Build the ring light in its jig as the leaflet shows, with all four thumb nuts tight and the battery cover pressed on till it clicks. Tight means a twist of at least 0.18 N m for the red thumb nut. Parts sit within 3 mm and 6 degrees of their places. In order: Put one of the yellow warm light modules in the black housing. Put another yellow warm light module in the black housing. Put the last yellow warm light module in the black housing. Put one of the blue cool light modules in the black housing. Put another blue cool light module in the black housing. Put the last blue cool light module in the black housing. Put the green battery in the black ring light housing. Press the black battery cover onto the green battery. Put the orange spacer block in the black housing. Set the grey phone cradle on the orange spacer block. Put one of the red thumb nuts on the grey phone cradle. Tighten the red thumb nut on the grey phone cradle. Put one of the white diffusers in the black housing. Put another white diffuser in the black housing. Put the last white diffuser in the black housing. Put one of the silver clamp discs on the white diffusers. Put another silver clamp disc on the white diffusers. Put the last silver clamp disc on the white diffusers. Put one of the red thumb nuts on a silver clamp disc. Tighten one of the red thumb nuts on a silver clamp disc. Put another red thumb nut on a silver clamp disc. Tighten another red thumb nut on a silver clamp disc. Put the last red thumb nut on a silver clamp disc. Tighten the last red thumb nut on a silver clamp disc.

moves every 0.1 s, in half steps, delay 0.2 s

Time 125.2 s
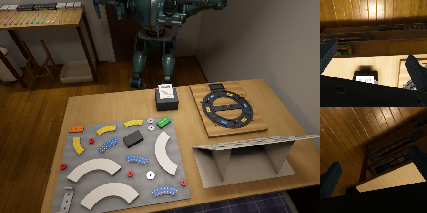C549 R426615519501600500599499488110e375573574 L511632502501600500599499487110e580590526

hold
B501500502
B503499508
B507498516
B510498525
B513497532
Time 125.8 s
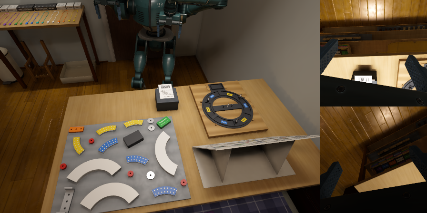C549 R427615517501600500599499489110e375573572 L513632501501600500599499489110e581590527

B517497540
B520496547
B522496553
B525495560
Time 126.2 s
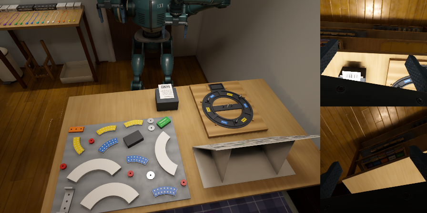C549 R434615505501600500600499500110e377573556 L521632499501600500600499500110e586590531

B527495565
B529495570
B530495573
B531495576
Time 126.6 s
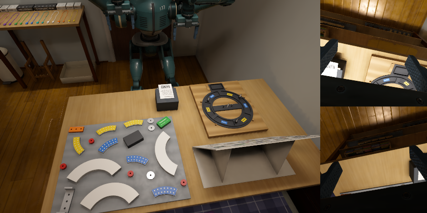C549 R451615486501600500598499519110e384573527 L537632496501600500598499519110e594590539

B532495577
B534495579
B534494581
B533494581
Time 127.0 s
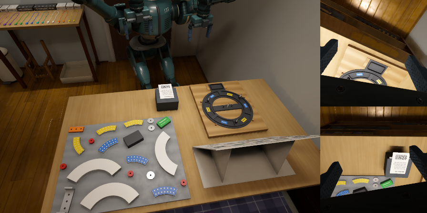C549 R476615467501600500591499541110e401573492 L558632498501600500591499541110e602590553

B533495581
B533495579
B532495576
B530495572
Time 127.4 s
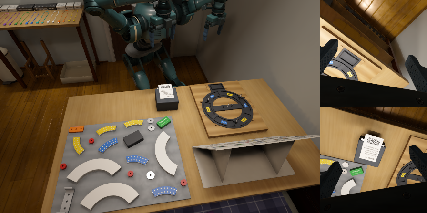C549 R506615454501600500578499563110e428573460 L578632504501600500578499563110e608590569

B528495568
B526495563
B524495557
B522496553
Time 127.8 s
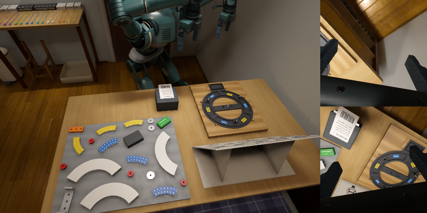C549 R535615449500600501562499578110e458573437 L594632514500600501562499578110e609590584

B519496547
B516497539
B513497530
B509498523
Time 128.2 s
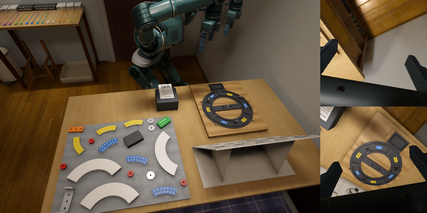C549 R556615450500600501549499587110e483573425 L604632523500600501549499587110e607590595

B506499515
B503499507
hold
hold
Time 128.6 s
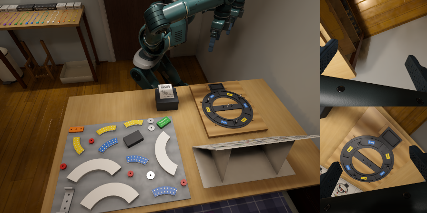C549 R564615451500600501544499590110e495573421 L608632527500600501544499590110e606590600

hold
hold
hold
R496506495500504500460
R490514489500510500460
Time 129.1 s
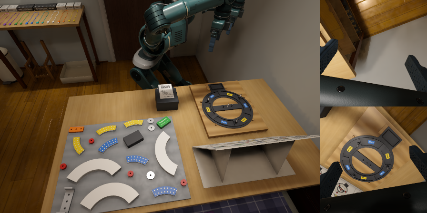C549 R564615451500600501544499590110e495573421 L608632527500600501544499590110e606590600

R477524472500522500460e478528475
R461532452500538500460e460544461
R443542436500552500462e442564452
R431550426500564500500e428582453
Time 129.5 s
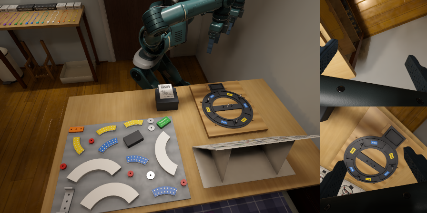C549 R562618448501600501552499586088e493576418 L608632527500600501544499590110e606590600

R423558424500568500500e425598458
R420562424499570502500e422606466
R416566427499572502500e424614479
R417564432499568502500e428618491
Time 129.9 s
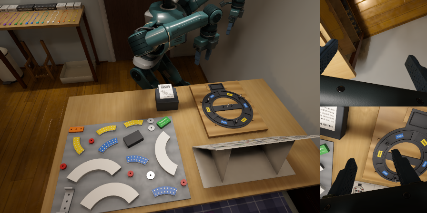C549 R547628432501600501584499553052e477594408 L608632527500600501544499590110e606590600

R443544455499544502500
R472520480499522502500
R485510490499512502500
R486510489499510502500
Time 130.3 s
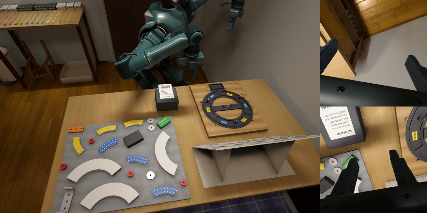C549 R531641418501600500600499510050e463617405 L607632527500600501544499590110e606590600

R486510489500510500500
R486510492500510500500
R486510492500512500500
R486510489500512500500
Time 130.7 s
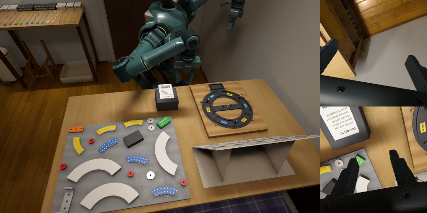C549 R528643416501600500600499500050e460621406 L608632527500600501544499590110e606590600

R484510488499512502500
R483510489499512502500
R485510490500510500500
R485510490500510500500
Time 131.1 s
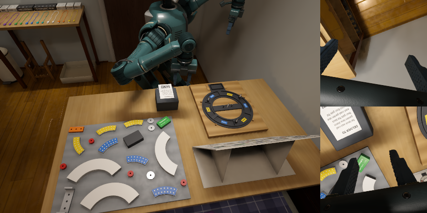C549 R525645413501600500600499491050e457625407 L608632527500600501544499590110e606590600

R473518483500520500500
R440540465502544501500e435524537
R411554449502564501500e411524560
R401552448500570500500e404504575
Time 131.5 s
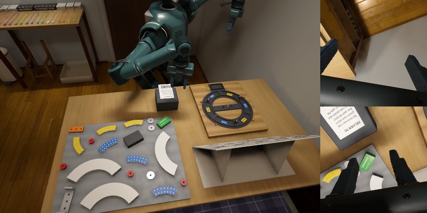C549 R520649410500600500598500480050e453628409 L608632527500600501544499590110e606590600

R400544452500572500500e410482581
R395538456499572502500e420460582
R395536461499568502500e437442583
R396540463499564502500e447456578
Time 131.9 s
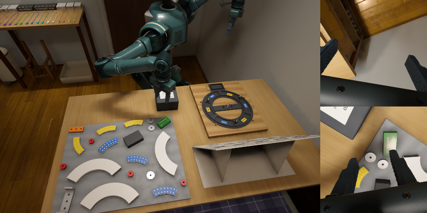C549 R499660399501600501575500434050e432629425 L608632527500600501544499590110e606590600

R402548468499554502500
R416556476500538500500
R437554484500524500500
R465534492
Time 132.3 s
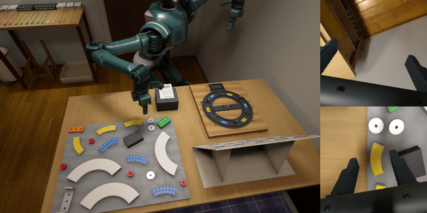C549 R477669390500600500536500407050e421620441 L608632527500600501544499590110e606590600

R486516496499502502500
R496506500
hold
hold
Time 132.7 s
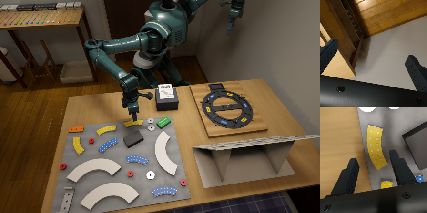C549 R468677388500600500525500403050e419621445 L608632527500600501544499590110e606590600

R500506500500500500493
R498516499
R493532496498504499500e499512502
R490544494498506499500e500512500
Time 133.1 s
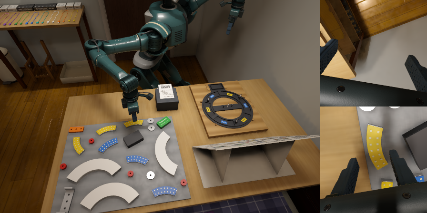C549 R467678388500600500525500403050e419621446 L608632527500600501544499590110e606590600

R493550496e501508498
R498546499e500512496
R502532501e503510495
R500522500
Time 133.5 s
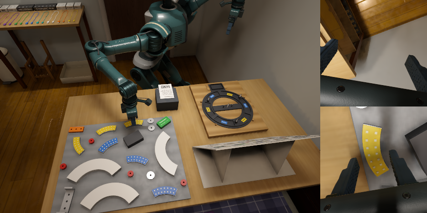C549 R466687387500600500523500403045e419622446 L608632527500600501544499590110e606591600

R500510500
R500500500
hold
hold
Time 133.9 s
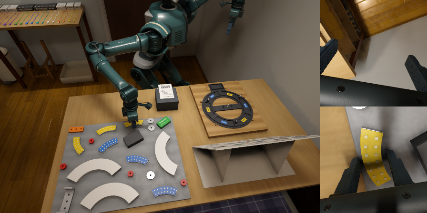C549 R466692387500600500523500403043e419624445 L608632527500600501544499590110e606590600

R500500500500500500460
R500500500500500500460
R500500500500500500460
R500500500500500500466
hold
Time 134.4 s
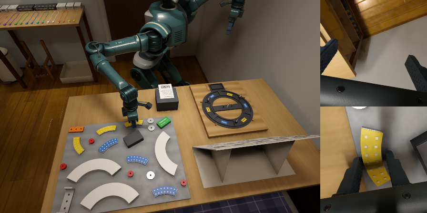C549 R466692387500600500523500403034e419624445 L608632527500600501544499590110e606590600

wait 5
R500498500
R500492500
R500480500
R502458501
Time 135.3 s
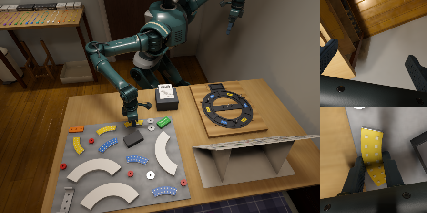C549 R466692387500600500523499403029e419624445 L608632527500600501544499590110e606590600

R508436503500502500500e498494503
R525420509500504500500 Le500500500
R545418514500506500500e512486481
R571434526502510501500e519480465
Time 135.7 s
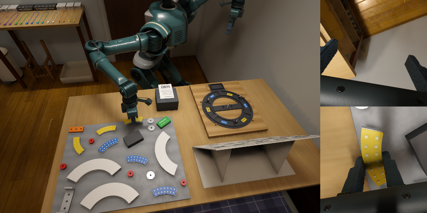C549 R466683387500600499522499402029e419622446 L608632527500600501544499590110e606590600

R597448534502512501500e526486450
R609470537500514500500e536498438
R612490539500514500500
R614498540500514500500
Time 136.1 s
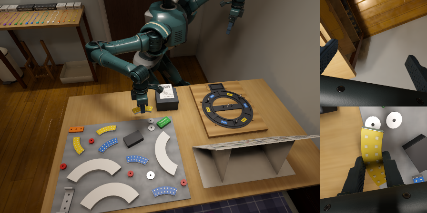C549 R482667393500600500515500401029e422620439 L608632527500600501544499590110e606590600

R611500541500516500500
R614500540498516499500
R616500541499514497500
R616500541501514498500
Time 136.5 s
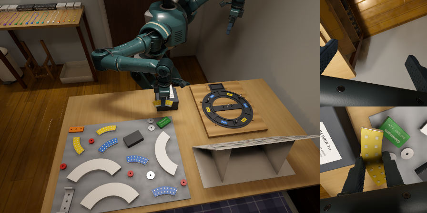C549 R506666402499600500504500400029e435620423 L608632527500600501544499590110e606590600

R612500539500516500500
R614500540500516500500
R614498540498514499500
R614498540498514499500e627512471
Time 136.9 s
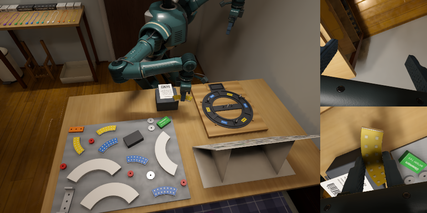C549 R532666412499600500493500400029e458624407 L608632527500600501544499590110e606590600

R611500541498516499500
R614500540499516497500
R614500540499514497500
R614498540498514499500
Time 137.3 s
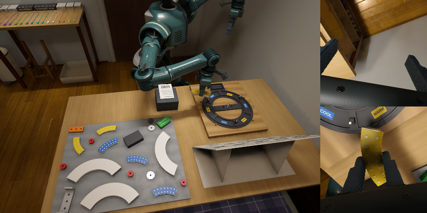C549 R557666421499600500481500402029e487628400 L608632527500600501544499590110e606590600

R613500542498514499500
R611502541499514497500
R609508537499512497500
R593520532499508497500
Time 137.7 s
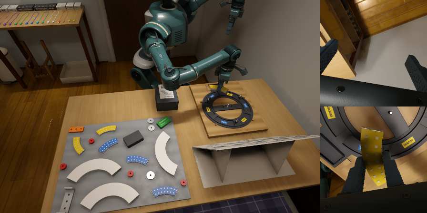C549 R582666431499600500470500404029e514629404 L608632527500600501544499590110e606590600

R572532524499506497500
R545530514
R522522507
R507512500
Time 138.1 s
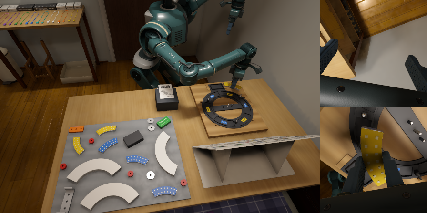C549 R602670439500600500463500407029e533630414 L608632527500600501544499590110e606590600

hold
hold
hold
R495510504494500499500
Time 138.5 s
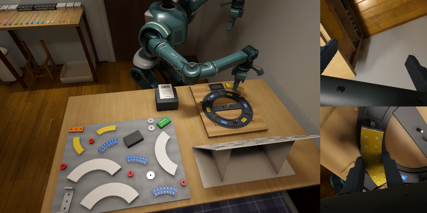C549 R606673439501600500463500407029e535631415 L608632527500600501544499590110e606590600

R493522507486500496500
R493534507486500496500
R495540504492500497500
R497542501
